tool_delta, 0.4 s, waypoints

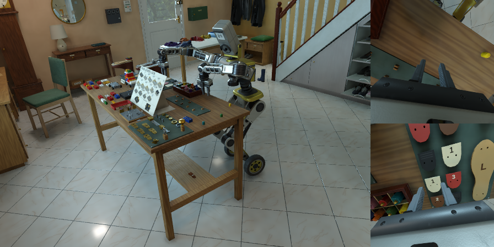R -242 688 2355, 1 100 0, -55 0 84, 42. L 98 723 1908, 7 99 15, 76 4 -65, 34. Base. Camera 1609, -4 45 89, 100 8 0

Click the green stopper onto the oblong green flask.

R500500500 L416644498502509482500 B500500500
